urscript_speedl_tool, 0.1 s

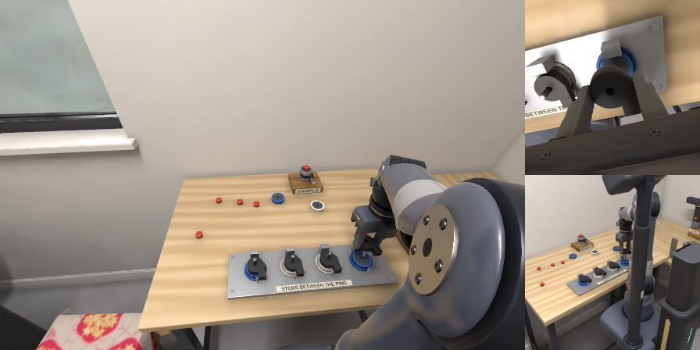R 274 486 334, 0 100 0, 99 0 15, 46. Base. Camera 584, 0 62 79, 100 0 0

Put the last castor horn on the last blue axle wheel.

speedl(in_tool([-0.008, 0.015, 0.009, -0.03, 0.02, 0.05]), a=5)
rq_move(171)
set_base([0.000, 0.000, 0.00])
